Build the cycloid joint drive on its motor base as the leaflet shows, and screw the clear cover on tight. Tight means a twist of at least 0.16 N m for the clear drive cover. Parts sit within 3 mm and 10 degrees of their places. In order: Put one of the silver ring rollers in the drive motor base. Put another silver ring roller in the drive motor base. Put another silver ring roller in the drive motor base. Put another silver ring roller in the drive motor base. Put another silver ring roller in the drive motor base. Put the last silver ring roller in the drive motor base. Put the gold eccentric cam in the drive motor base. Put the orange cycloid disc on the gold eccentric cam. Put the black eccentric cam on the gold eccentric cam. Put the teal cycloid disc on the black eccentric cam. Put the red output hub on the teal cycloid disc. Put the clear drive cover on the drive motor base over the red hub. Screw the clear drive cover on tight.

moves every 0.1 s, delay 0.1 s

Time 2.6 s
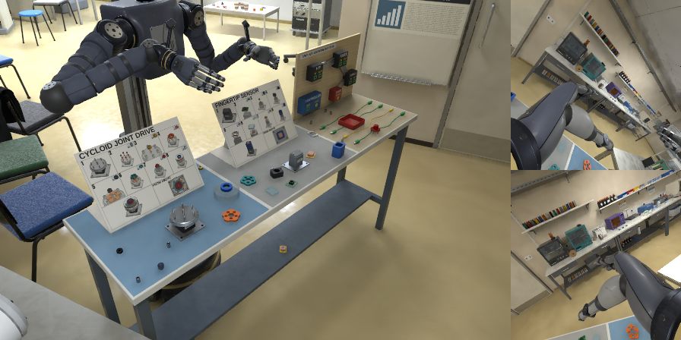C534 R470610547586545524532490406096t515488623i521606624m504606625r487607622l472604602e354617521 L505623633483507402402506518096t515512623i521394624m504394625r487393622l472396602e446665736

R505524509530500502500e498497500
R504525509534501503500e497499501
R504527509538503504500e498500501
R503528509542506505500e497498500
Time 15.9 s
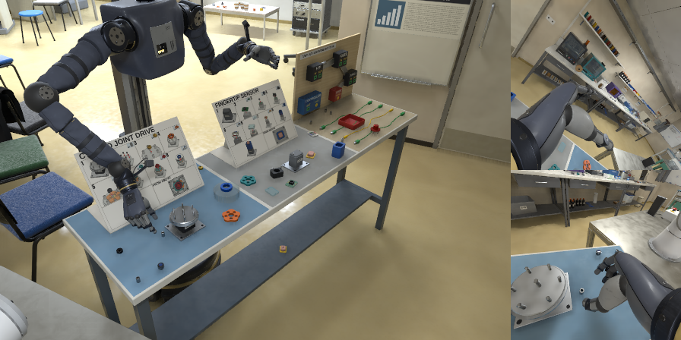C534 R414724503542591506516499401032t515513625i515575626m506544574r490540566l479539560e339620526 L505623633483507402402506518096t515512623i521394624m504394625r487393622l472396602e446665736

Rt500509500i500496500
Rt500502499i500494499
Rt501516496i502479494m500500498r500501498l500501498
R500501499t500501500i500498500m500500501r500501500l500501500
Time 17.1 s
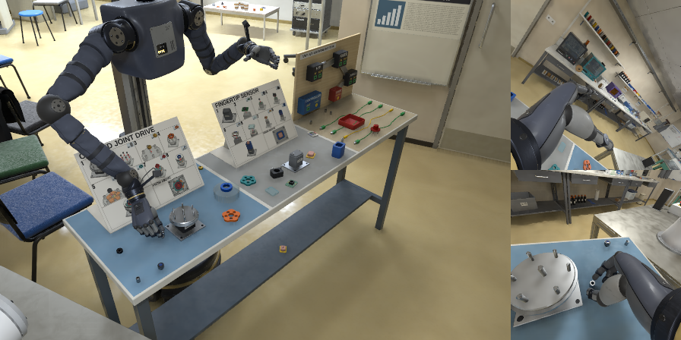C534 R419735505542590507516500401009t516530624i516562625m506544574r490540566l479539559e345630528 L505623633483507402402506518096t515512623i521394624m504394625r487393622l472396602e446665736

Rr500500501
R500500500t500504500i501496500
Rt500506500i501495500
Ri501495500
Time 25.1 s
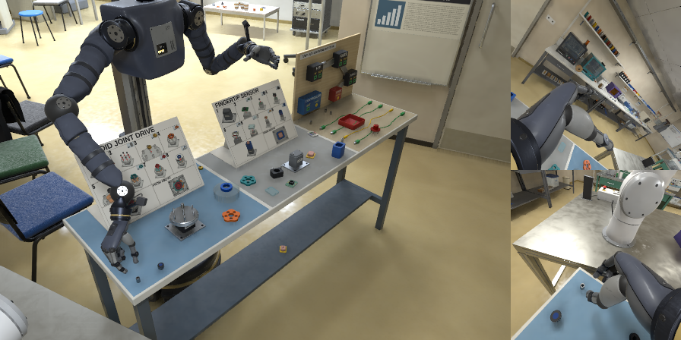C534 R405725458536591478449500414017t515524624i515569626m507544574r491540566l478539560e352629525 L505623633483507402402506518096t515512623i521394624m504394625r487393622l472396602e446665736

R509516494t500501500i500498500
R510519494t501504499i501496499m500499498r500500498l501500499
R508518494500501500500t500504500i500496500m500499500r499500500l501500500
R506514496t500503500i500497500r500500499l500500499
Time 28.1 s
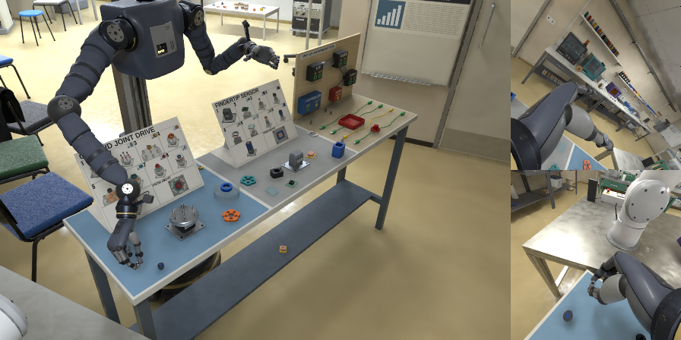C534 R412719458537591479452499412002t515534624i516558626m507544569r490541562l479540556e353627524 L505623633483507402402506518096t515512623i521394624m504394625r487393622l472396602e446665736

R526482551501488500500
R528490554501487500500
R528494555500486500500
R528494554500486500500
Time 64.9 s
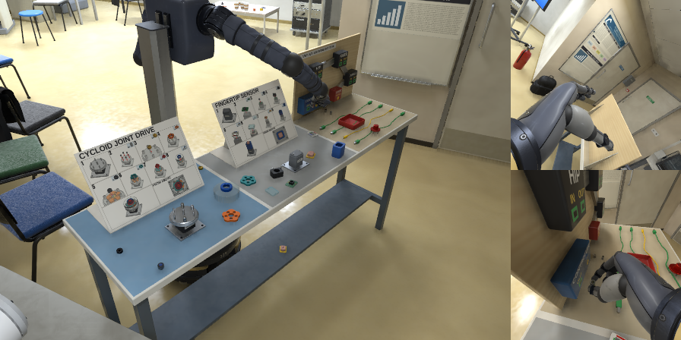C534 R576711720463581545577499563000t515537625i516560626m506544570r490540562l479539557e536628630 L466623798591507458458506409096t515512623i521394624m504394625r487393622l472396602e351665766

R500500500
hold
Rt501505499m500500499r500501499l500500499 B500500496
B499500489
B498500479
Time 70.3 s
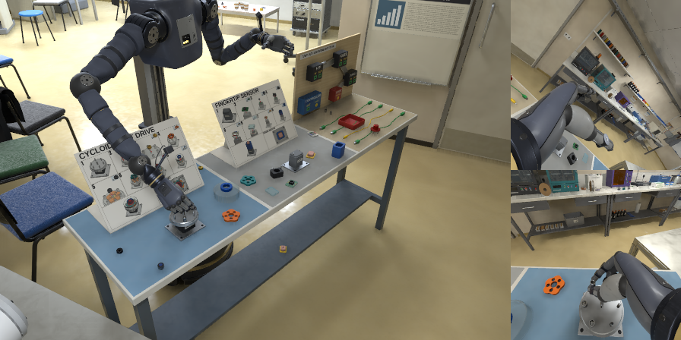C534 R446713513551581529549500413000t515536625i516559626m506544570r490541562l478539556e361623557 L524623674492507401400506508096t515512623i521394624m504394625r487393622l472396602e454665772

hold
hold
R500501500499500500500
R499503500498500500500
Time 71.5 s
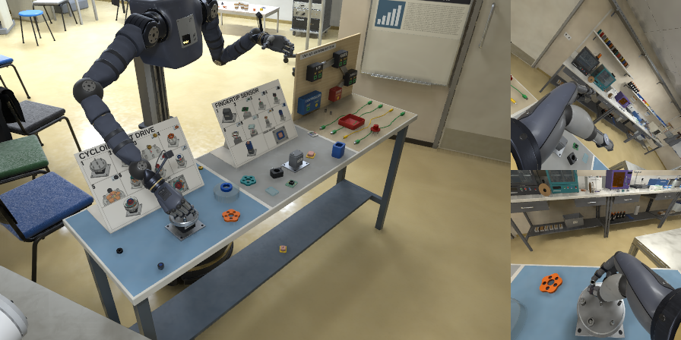C534 R445717513552581527549497413000t515536625i516559626m506544570r490541562l478539556e361628559 L524623674492507401400506508096t515512623i521394624m504394625r487393622l472396602e454665771

R500505500
R500504500
R500504500
R500505500
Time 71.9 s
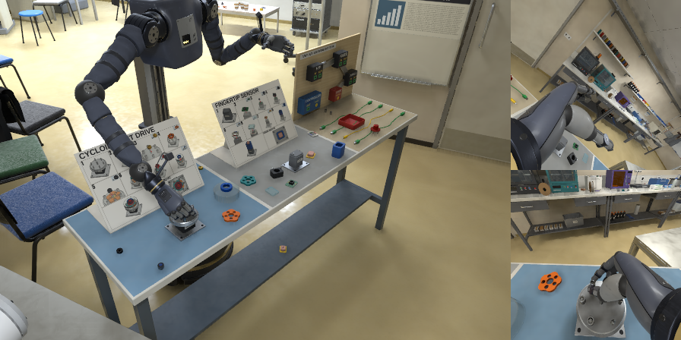C534 R445719513552581527549497413000t515536625i516559626m506544570r490541562l478539556e362630559 L524623674492507401400506508096t515512623i521394624m504394625r487393622l472396602e454665771

hold
R500501500
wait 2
Ri500496499
Rt500502500i500498500
Rt500499500i500501500
Rt500498500i500502500
Rt500497500i500503500
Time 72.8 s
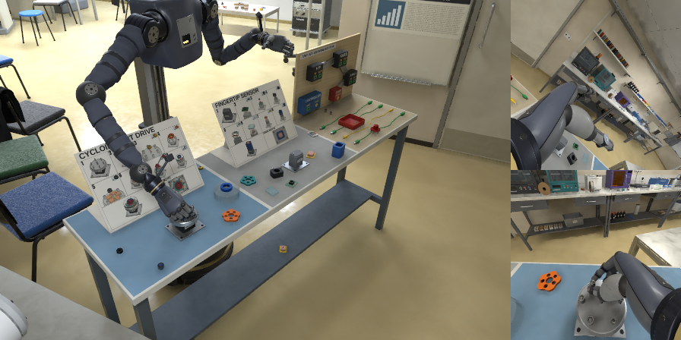C534 R445720514552581527549497413001t516536625i516560626m506544570r490541562l478539556e362631560 L524623674492507401400506508096t515512623i521394624m504394625r487393622l472396602e454665771

Rt500496500i500504500
Rt500494500i500505500m500500502r500500502l500500501
Ri499503499l500500502
Rm500500502
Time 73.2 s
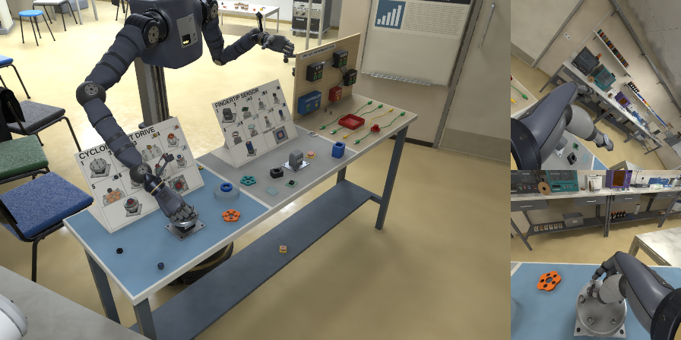C534 R445720513552581527549498413008t516531625i516564626m506544570r490541562l478539556e362631560 L524623674492507401400506508096t515512623i521394624m504394625r487393622l472396602e454665771

Rm500500502r500500502l500500502
Rt500500499m500500502r500500502
R500495500m500500502l501500501
R500488500t500498499i500502500r500499501l501500501
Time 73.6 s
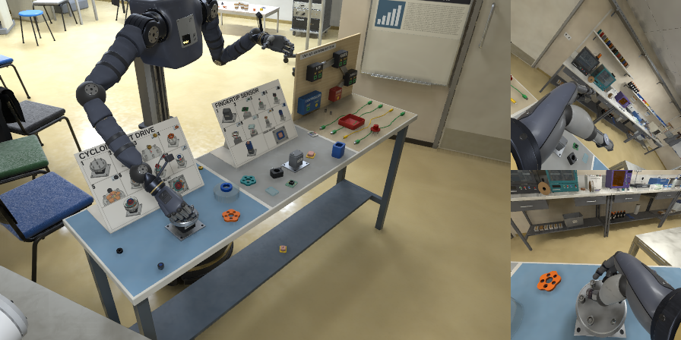C534 R445720513552581527549497413011t516529624i515565625m506544573r490541565l478539559e362630560 L524623674492507401400506508096t515512623i521394624m504394625r487393622l472396602e454665771

R500482500t500496500i500504500
R500478500
R500484501
hold
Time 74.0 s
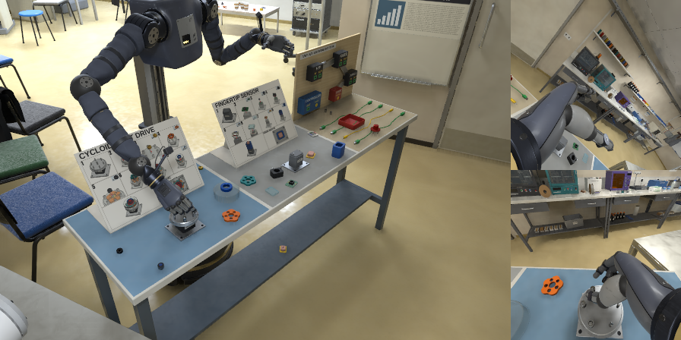C534 R446712513552581527549497413016t515525624i515569625m506544574r490540566l479539559e360625558 L524623674492507401400506508096t515512623i521394624m504394625r487393622l472396602e454665771

R500499500
hold
hold
B500500504
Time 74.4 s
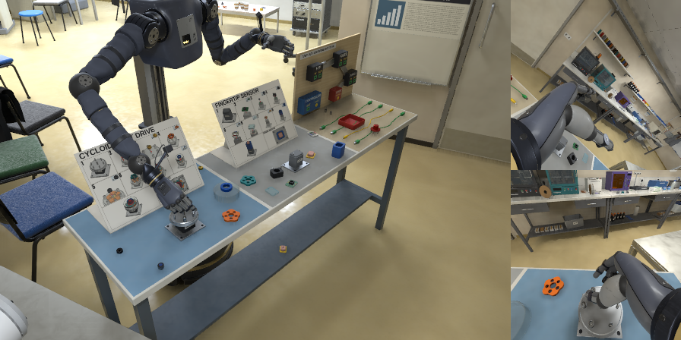C534 R445712513552581527549497413017t515525624i515569625m506544574r490540566l479539559e359623557 L524623674492507401400506508096t515512623i521394624m504394625r487393622l472396602e454665771

B500500514
B500500527
R502500501 B500500538
L501500502 B500500548
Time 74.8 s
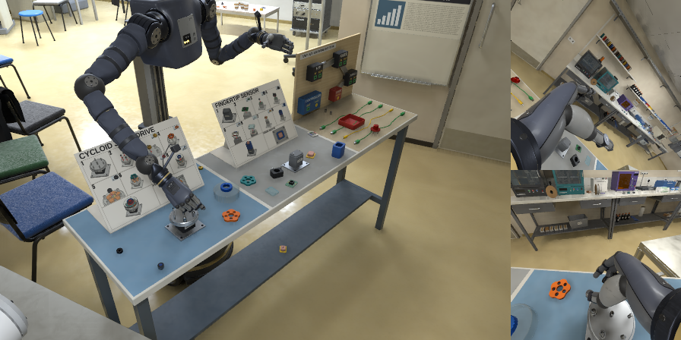C534 R455712516551581530554497416017t515525624i515569625m506544574r490540566l479539559e364623556 L524623681498507400400506502096t515512623i521394624m504394625r487393622l472396602e451665774

B500500556
B500500564
R501499501 L499500501 B500500570
B500500574
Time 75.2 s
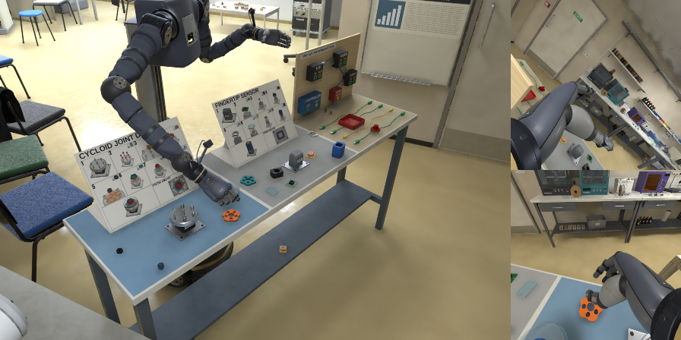C534 R485712529544581538568497427017t515525624i515569625m506544574r490540566l479539559e387623551 L523623703516507402401506484096t515512623i521394624m504394625r487393622l472396602e435665781

L500500501 B500500575
B500500576
R500500500 B500500575
B500500572
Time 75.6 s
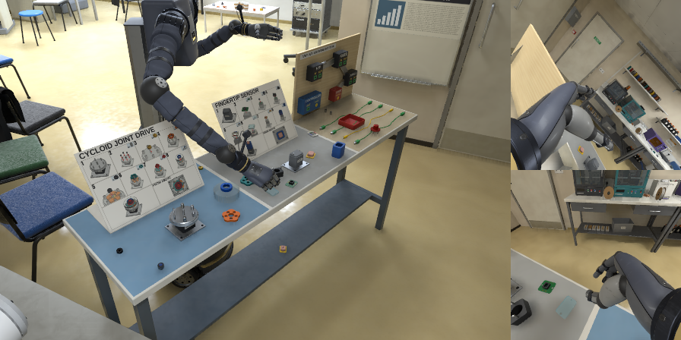C534 R519712552534581547583497444017t515525624i515569625m506544574r490540566l479539559e418623551 L516623731538507408408506462096t515512623i521394624m504394625r487393622l472396602e412665786

B500500566
B500500560
B500500552
R499500499 B500500542
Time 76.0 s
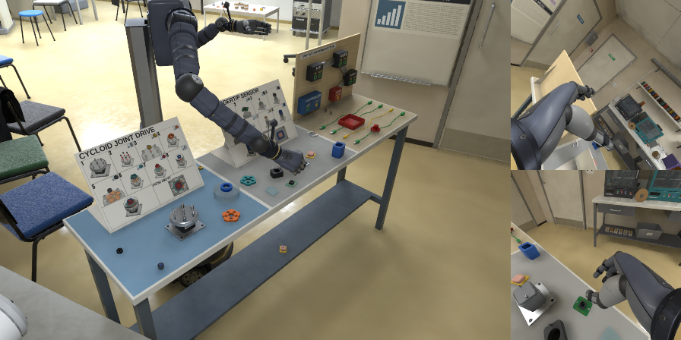C534 R543712578524581553592497462017t515525624i515569625m506544574r490540566l479539559e446623558 L504623753556507417417506444096t515512623i521394624m504394625r487393622l472396602e391665786

L500500499 B500500531
B500500520
R499500499 B501500509
R499500498 L501500499 B504500507
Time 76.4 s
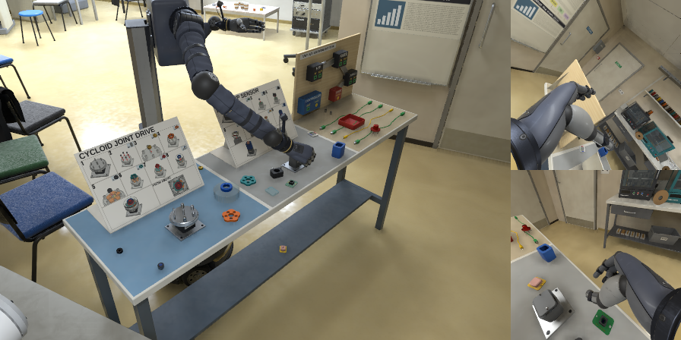C534 R552712590520581555595497470017t515525624i515569625m506544574r490540566l479539559e458623563 L498623761563507422422506438096t515512623i521394624m504394625r487393622l472396602e381665784

B511500516
L502500500 B519500530
R503501503 L503501503 B527501542
R504501504 B535502553
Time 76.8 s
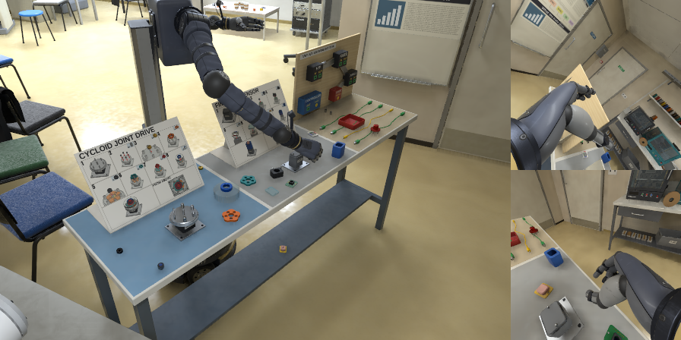C534 R566711605515581557597497478017t515525624i515569625m506544574r490540566l479539559e476623571 L498623771569507428428506431096t515512623i521394624m504394625r487393622l472396602e380665784

B540502562
L501501503 B544503567
R500500501 B547503572
R500499502 B549503574
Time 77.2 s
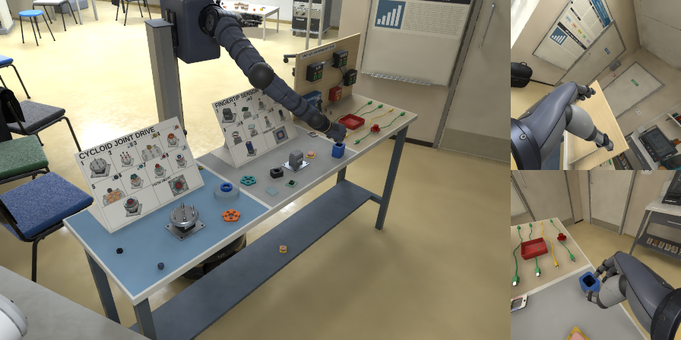C534 R593712642505581558600497496017t515525624i515569625m506544574r490540566l479539559e505623588 L498623794581507441441506420096t515512623i521394624m504394625r487393622l472396602e378665786

B548503574
B546503572
B543503566
B539502558
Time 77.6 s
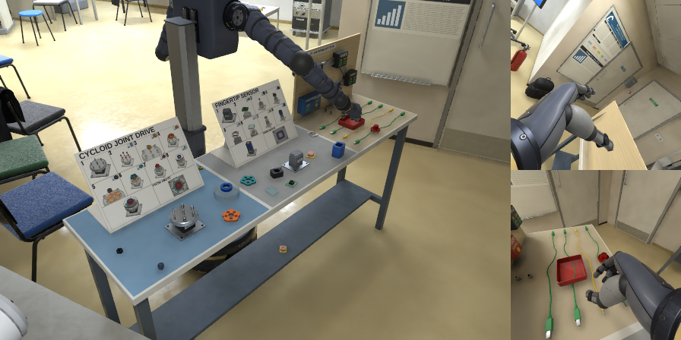C534 R617712695491581558598498518017t515525624i515569625m506544574r490540566l479539559e544623623 L490623821592507461460505408096t515512623i521394624m504394625r487393622l472396602e375665786

R498499498 B533502549
R498499497 B526501539
R498499497500500500500 L499499497 B518501527
R499499497 B509501514
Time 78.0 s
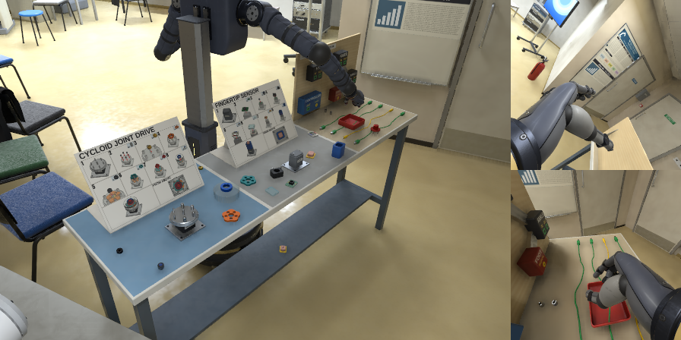C534 R626712731483581556595498532017t515525624i515569625m506544574r490540566l479539559e565623652 L483623838596507474474505404096t515512623i521394624m504394625r487393622l472396602e374665787

R499499496 L500499496
R499499496 L499498496
hold
hold
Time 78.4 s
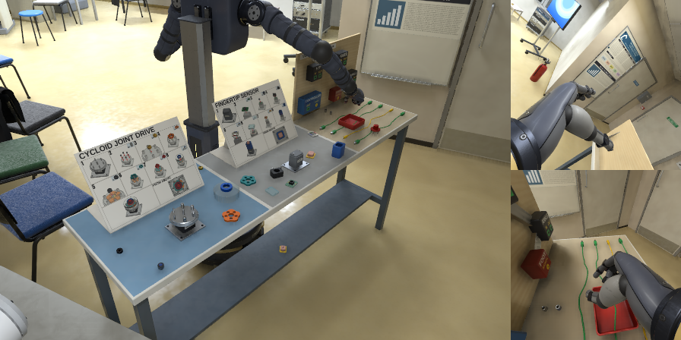C534 R626712733482581556594498533017t515525624i515569625m506544574r490540566l479539559e568623656 L481623838597507475475506403096t515512623i521394624m504394625r487393622l472396602e374665787

R501500502
hold
hold
hold
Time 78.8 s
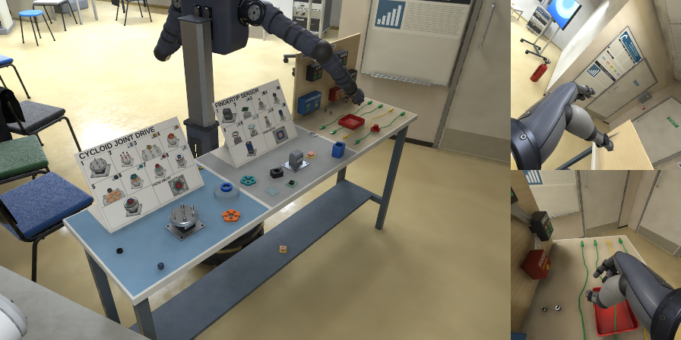C534 R627712734482581555594498533017t515525624i515569625m506544574r490540566l479539559e568623656 L482623839597507475475505403096t515512623i521394624m504394625r487393622l472396602e374665787

R493504503500499500500 B500500500
R486510508500497500500
R479516513500494501500
R475519515500491501500
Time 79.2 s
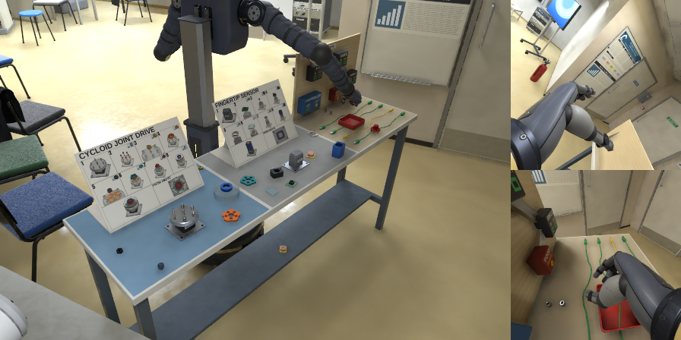C534 R622715736480581555593498536017t515525624i515569625m506544574r490540566l479539559e568625657 L482623839597507475475506403096t515512623i521394624m504394625r487393622l472396602e374665787

R475520515500491501500
R478518513500493501500
R485516511500495501500
R491514508
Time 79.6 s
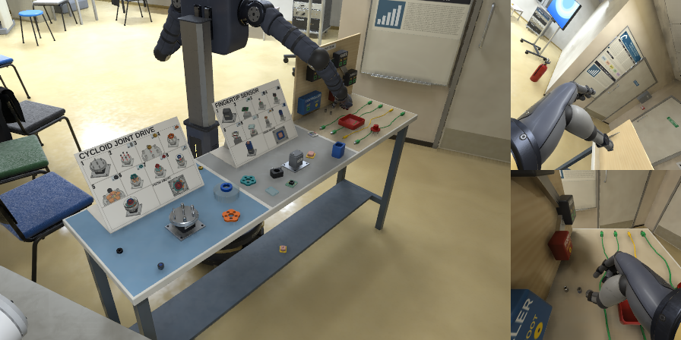C534 R612723742473581552588500547017t515525624i515569625m506544574r490540566l479539559e567631660 L482623839597507475475506403096t515512623i521394624m504394625r487393622l472396602e374665787

R496508504500499500500
R499503501499499500500
hold
R500499500500500500500
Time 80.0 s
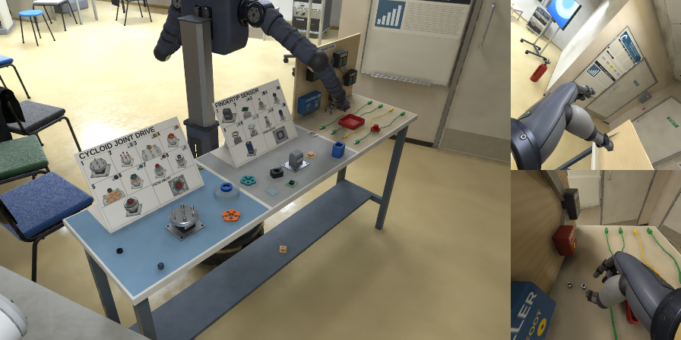C534 R610726744471581551587500549017t515525624i515569625m506544574r490540566l479539559e566634662 L482623839597507475475506403096t515512623i521394624m504394625r487393622l472396602e374665787

R499501500
R498507505
R496513510t500501500i500498500
R495517512t500505499i500497499m500500499l500500499
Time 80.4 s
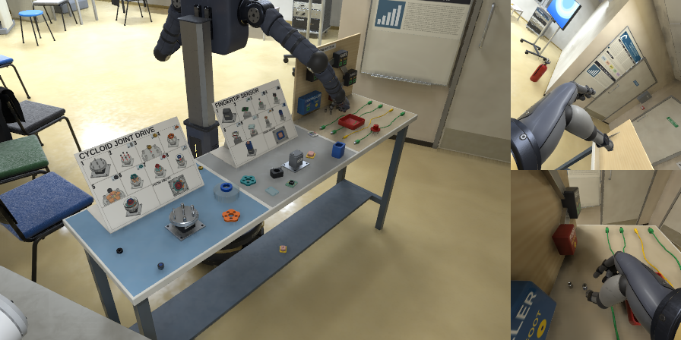C534 R609729746471581551587500549016t515525624i515569625m506544574r490540566l479539559e566637664 L482623839597507475475506403096t515512623i521394624m504394625r487393622l472396602e374665787

R495517511t500504500i500498500m500500501l500499500
R496513509t500502500m500499500
R497509505t500501500i500499500m500500499r500501499l500500499
R498504502t500499500i500501500m499500500r500500501l500501500
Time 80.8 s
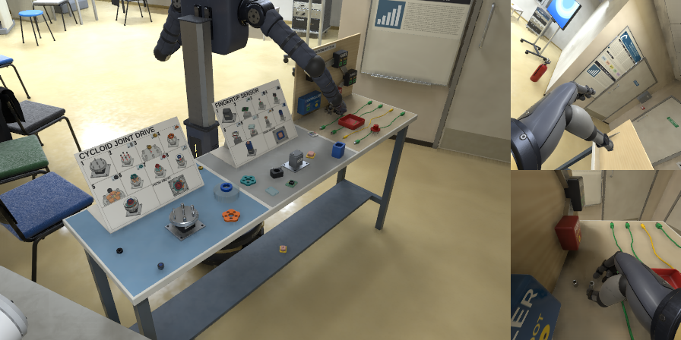C534 R607735750471581551587500549012t516529624i515567625m506543574r490540565l479539559e564642668 L482623839597507475475506403096t515512623i521394624m504394625r487393622l472396602e374665787

Rt500503500i500498500m500500499r500500499l500501499
Rt499500500m500500501r500500501l500500501
Rt500502500
Rt500502499i500498499m500500498r500500498l501500499
Rt500504500i500496500m500500501r500500501l501500500
R500500500m500500501r500500501
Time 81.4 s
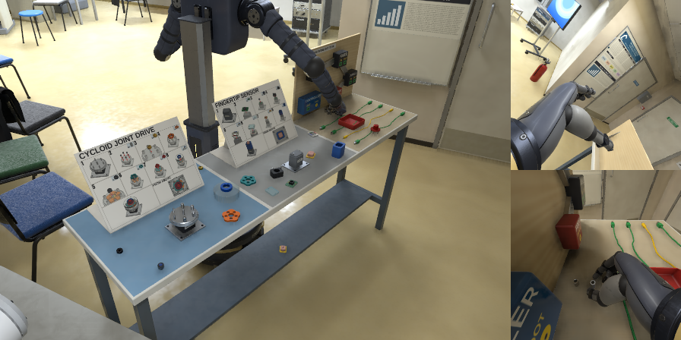C534 R607735750471581551587500549009t515530624i516565625m506543573r490540566l478539559e564643668 L482623839597507475475506403096t515512623i521394624m504394625r487393622l472396602e374665787

hold
Rt500503500i500496500
Rt500503500i500496500
Ri500496500
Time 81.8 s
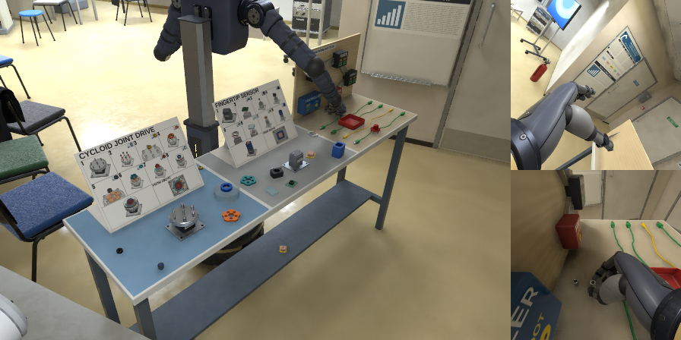C534 R607735750471581551587500549003t515534624i516561625m506543574r490540566l479539559e564643668 L482623839597507475475506403096t515512623i521394624m504394625r487393622l472396602e374665787

Rt500499500i500499500
Rt500502499i501497499m500500498r500500498l500500499
Rm500500497r500500497l500500498
Rt500505499i500497499
